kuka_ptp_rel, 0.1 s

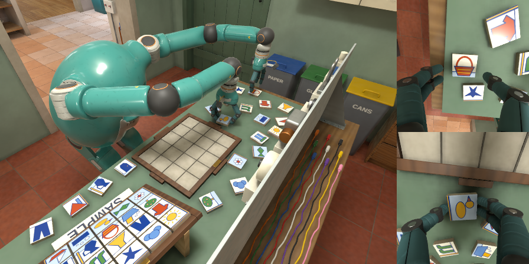R joints 129 24 -82 69 104 -88 -102, 522 96 35, -1 1 -100, -100 9 1, 51, tips 0 -35 145, 12 33 147, -12 33 147. L joints 103 76 -57 76 -88 102 -74, 588 376 60, 0 0 -100, -16 -99 0, 74, tips 0 46 145, 12 -45 147, -12 -45 147. Torso joints 365. Base. Camera 701 -652 657, -27 68 -68, 92 38 2

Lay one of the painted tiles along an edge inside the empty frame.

R: PTP_REL {A1 0.60, A2 0.70, A3 0.40, A4 0.59, A5 0.66, A6 -0.80, A7 2.90}
R: GRIP(35.8)
R: SET_index({index_x 0.0, index_y -1.6, index_z -0.2})
R: SET_middle({middle_x 0.0, middle_y -1.5, middle_z -0.2})
L: GRIP(74.4)
